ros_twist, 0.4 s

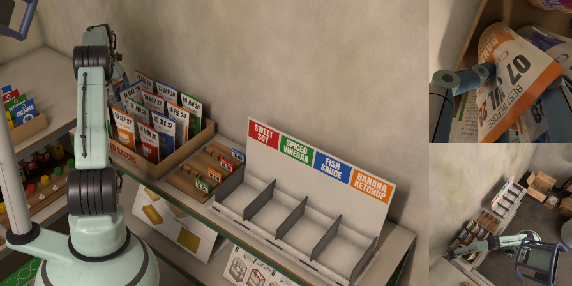R 581 271 123, 3 -13 -99, -37 -92 11, 9, tips 0 -14 147, 10 6 147, -10 6 147. Base. Camera -719 -572 1146, 72 26 -64, 33 -94 -1

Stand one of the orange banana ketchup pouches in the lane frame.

twist: {linear: {x: 0.001, y: 0.000, z: 0.143}, angular: {x: 0.00, y: 0.00, z: 0.00}}
gripper: {position: 0.000}
thumb: {thumb_x: 0.000, thumb_y: 0.000, thumb_z: 0.000}
index: {index_x: 0.000, index_y: 0.000, index_z: 0.000}
middle: {middle_x: 0.000, middle_y: 0.000, middle_z: 0.000}
cmd_vel: {linear: {x: 0.000, y: 0.000}, angular: {z: 0.000}}
